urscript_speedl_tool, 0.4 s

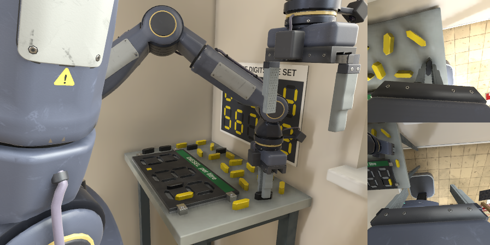R 171 82 382, 0 100 0, 44 0 -90, 110. L 211 343 624, 0 100 0, 14 0 -99, 14. Base. Camera 360, 0 25 97, 100 0 0

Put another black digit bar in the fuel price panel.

speedl(in_tool([0.000, 0.000, 0.000, 0.00, 0.00, 0.00]), a=5) # right
rq_move(0) # right
speedl(in_tool([0.001, 0.001, -0.023, 0.00, 0.00, 0.00]), a=5) # left
rq_move(255) # left
set_base([0.000, 0.000, 0.000])
